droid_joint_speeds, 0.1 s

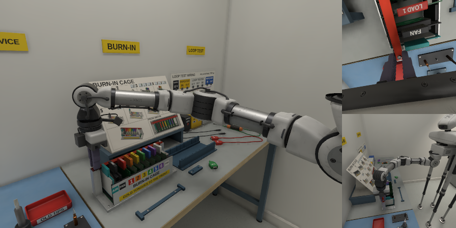R joints 8 94 -84 67 -88 96 151, 811 279 982, -1 1 -100, -100 3 1, 14. Torso joints 655. Base. Camera 272 482 1311, 67 -68 -29, -71 -70 1

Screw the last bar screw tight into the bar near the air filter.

[0.00, 0.01, -0.01, 0.03, -0.01, -0.01, -2.18, 0.87, 0.000, 0.000, 0.000, 0.00]
